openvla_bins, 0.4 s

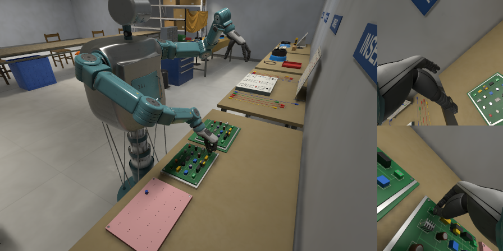R 115 135 1003, 2 86 52, 87 24 -43, 0, tips 15 40 125, 17 51 126, 6 43 71. L 258 -368 1031, -1 85 53, -88 -26 40, 96, tips 15 12 123, 21 -106 124, 4 -106 125. Base. Camera 682, 1 -85 -53

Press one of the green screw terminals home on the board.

125 137 135 128 129 128 0 128 128 128 128 128 128 128 128 128 128 128 128 128 128 128 255 128 128 128 128 128 128 128 128 128 128 128 128
